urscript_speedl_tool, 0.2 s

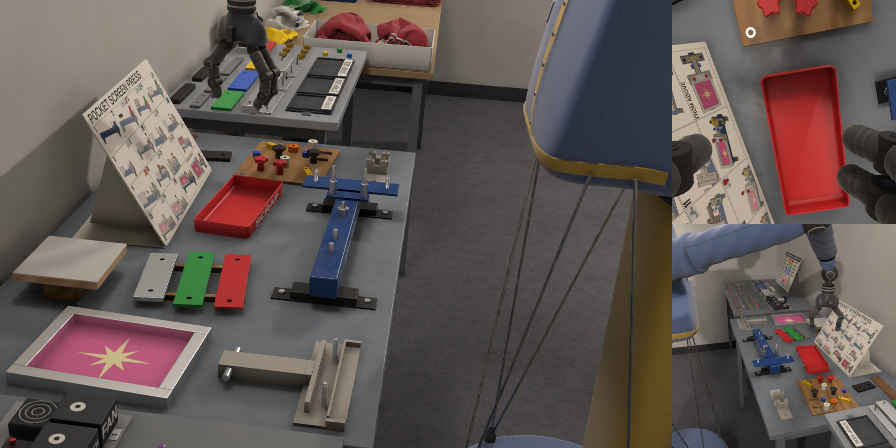R -176 564 1859, 0 100 0, 90 0 -43, 90, tips 0 -62 177, 15 50 178, -15 50 178. Base. Camera 801, 2 42 91, 100 -5 0

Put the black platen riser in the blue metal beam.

speedl(in_tool([0.104, -0.104, 0.081, 0.01, -0.04, -1.17]), a=5)
rq_move(136)
set_thumb([0.000, 0.030, 0.000])
set_index([0.000, -0.032, -0.052])
set_middle([0.000, -0.032, -0.052])
set_base([0.000, 0.000, 0.00])
